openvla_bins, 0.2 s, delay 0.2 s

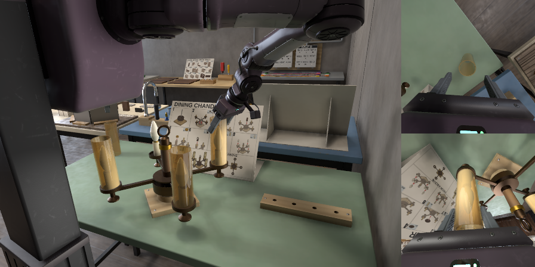R 59 -23 928, -39 66 64, -69 26 -68, 57. L -444 -122 1287, 5 94 33, -31 -30 90, 77. Base. Camera 1308, -5 -94 -33

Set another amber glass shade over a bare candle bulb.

129 131 128 128 128 128 118 128 128 128 128 128 128 179 128 128 128
